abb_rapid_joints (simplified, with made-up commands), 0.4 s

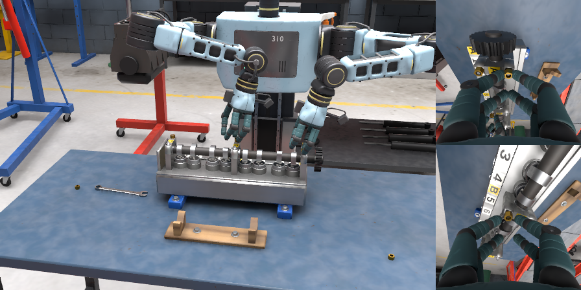R joints 106 21 -103 125 94 -92 76, 330 -69 994, 13 -26 -96, 90 44 0, 19, tips 18 -18 131, 19 18 131, -19 16 130, -19 -17 130. L joints 97 60 -99 130 -84 69 70, 370 122 989, 1 -30 -96, 100 4 0, 8, tips 19 12 130, 19 -12 131, -19 -6 127, -19 6 128. Torso joints 722. Base. Camera 1542 127 1516, -89 -17 -41, -19 98 -1
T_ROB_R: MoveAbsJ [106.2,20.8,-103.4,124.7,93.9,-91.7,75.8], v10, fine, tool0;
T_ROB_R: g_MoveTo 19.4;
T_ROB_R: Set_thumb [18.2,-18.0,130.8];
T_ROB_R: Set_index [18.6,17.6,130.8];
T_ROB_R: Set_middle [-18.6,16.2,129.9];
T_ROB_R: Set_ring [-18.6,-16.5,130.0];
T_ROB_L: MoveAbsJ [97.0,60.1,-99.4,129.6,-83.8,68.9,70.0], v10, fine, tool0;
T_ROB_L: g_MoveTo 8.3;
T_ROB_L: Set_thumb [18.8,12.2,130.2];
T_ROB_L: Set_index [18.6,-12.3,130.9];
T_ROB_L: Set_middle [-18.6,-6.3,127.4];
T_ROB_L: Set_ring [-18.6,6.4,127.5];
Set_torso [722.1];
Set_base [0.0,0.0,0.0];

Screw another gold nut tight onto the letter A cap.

T_ROB_R: MoveAbsJ [107.7,29.1,-104.6,135.6,80.0,-80.7,20.2], v150, fine, tool0;
T_ROB_R: g_MoveTo 20.3;
T_ROB_R: Set_thumb [18.2,-18.4,130.8];
T_ROB_R: Set_index [18.6,17.5,130.8];
T_ROB_R: Set_middle [-18.6,18.4,130.5];
T_ROB_R: Set_ring [-18.6,-17.7,130.2];
T_ROB_L: MoveAbsJ [94.7,51.1,-96.9,118.2,-71.7,83.3,6.0], v150, fine, tool0;
T_ROB_L: g_MoveTo 0.0;
T_ROB_L: Set_thumb [18.8,5.2,127.4];
T_ROB_L: Set_index [18.6,0.4,125.6];
T_ROB_L: Set_middle [-18.6,-1.7,125.6];
T_ROB_L: Set_ring [-18.6,2.7,126.5];
Set_base [0.1,0.0,0.0];
